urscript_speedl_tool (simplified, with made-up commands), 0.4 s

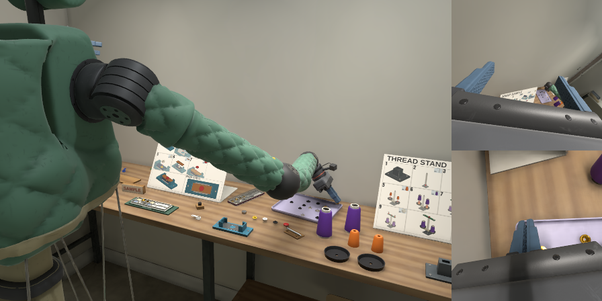R 481 666 1454, 59 75 -28, -43 0 -90, 3. L -599 32 1769, 92 13 37, 39 -33 -86, 110. Base. Camera 711, 0 29 96, 100 1 0

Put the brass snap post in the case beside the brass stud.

right: speedl(in_tool([-0.005, 0.009, -0.013, 0.01, 0.00, -0.02]), a=5)
right: rq_move(255)
left: speedl(in_tool([0.000, 0.000, 0.000, 0.00, 0.00, 0.00]), a=5)
left: rq_move(0)
set_base([0.000, 0.000, 0.000])
